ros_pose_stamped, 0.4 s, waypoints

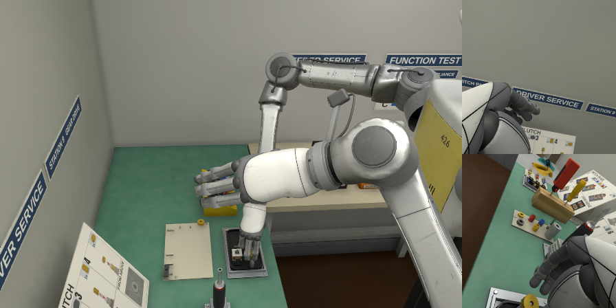R 517 -40 883, 2 3 -100, 25 97 3, 31, tips 15 27 134, 26 74 135, 7 74 135, -11 44 71. L 586 266 1394, 34 -66 -67, -90 -43 -3, 104, tips 9 10 133, 25 -112 135, 7 -113 135, -11 -113 131. Camera 600 762 1776, 0 -83 -56, -100 -2 4
right_pose: {position: {x: 0.5171, y: -0.0396, z: 0.8826}, orientation: {x: 0.127, y: 0.992, z: 0.014, w: 0.006}}
right_gripper: {position: 0.0311}
right_thumb: {thumb_x: 0.0147, thumb_y: 0.0267, thumb_z: 0.1339}
right_index: {index_x: 0.0259, index_y: 0.0740, index_z: 0.1354}
right_middle: {middle_x: 0.0068, middle_y: 0.0740, middle_z: 0.1352}
right_ring: {ring_x: -0.0106, ring_y: 0.0439, ring_z: 0.0709}
left_pose: {position: {x: 0.5864, y: 0.2657, z: 1.3939}, orientation: {x: 0.771, y: -0.491, z: 0.351, w: 0.204}}
left_gripper: {position: 0.1037}
left_thumb: {thumb_x: 0.0088, thumb_y: 0.0099, thumb_z: 0.1331}
left_index: {index_x: 0.0249, index_y: -0.1125, index_z: 0.1348}
left_middle: {middle_x: 0.0065, middle_y: -0.1125, middle_z: 0.1353}
left_ring: {ring_x: -0.0114, ring_y: -0.1131, ring_z: 0.1313}

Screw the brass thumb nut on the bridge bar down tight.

right_pose: {position: {x: 0.5186, y: -0.0409, z: 0.8830}, orientation: {x: -0.351, y: 0.936, z: 0.015, w: -0.007}}
right_gripper: {position: 0.0316}
right_thumb: {thumb_x: 0.0144, thumb_y: 0.0259, thumb_z: 0.1338}
right_middle: {middle_x: 0.0069, middle_y: 0.0737, middle_z: 0.1352}
right_ring: {ring_x: -0.0106, ring_y: 0.0440, ring_z: 0.0705}
left_pose: {position: {x: 0.5867, y: 0.2652, z: 1.3940}, orientation: {x: 0.771, y: -0.491, z: 0.352, w: 0.203}}
